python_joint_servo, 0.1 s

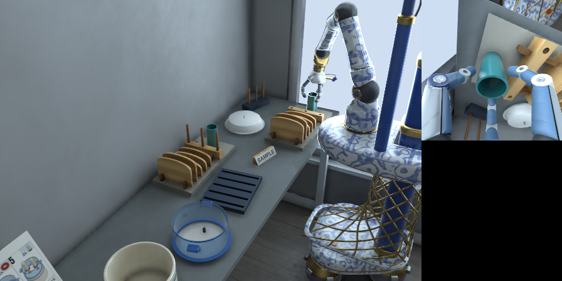R joints 28 24 -17 122 23 34 -140, 364 -250 111, 10 4 -99, 22 97 6, 65, tips 0 -41 146, 35 20 147, -35 21 147. Torso joints 514. Base. Camera -242 1723 1133, 46 -71 -54, -86 -51 -5
arm.servo_j([0.497, 0.426, -0.295, 2.133, 0.403, 0.588, -2.443])
arm.gripper.move(0.065)
arm.move_thumb(0.000, -0.041, 0.146)
arm.move_index(0.035, 0.020, 0.147)
arm.move_middle(-0.035, 0.021, 0.147)
torso.move(0.514)
base.move(0.000, 0.000, 0.000)

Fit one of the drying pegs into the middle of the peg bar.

arm.servo_j([0.459, 0.373, -0.324, 2.093, 0.349, 0.673, -2.375])
arm.gripper.move(0.042)
arm.move_thumb(0.000, -0.029, 0.146)
arm.move_index(0.025, 0.014, 0.147)
arm.move_middle(-0.024, 0.014, 0.147)
